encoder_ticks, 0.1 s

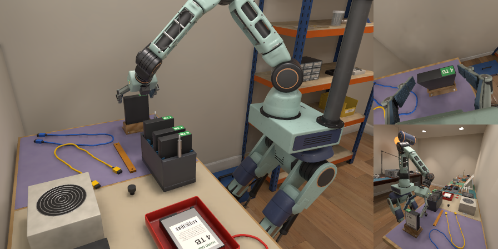R joints 35 36 30 104 -78 62 -56, 527 -298 147, 8 -71 -70, -99 -12 1, 124. Torso joints 311. Base. Camera 696 808 569, -30 -84 -44, -94 33 1
2443,2453,2387,3236,1160,2749,1410,124,311,0,0,2048

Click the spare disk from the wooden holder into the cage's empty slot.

2443,2453,2387,3236,1159,2749,1410,84,311,0,0,2048
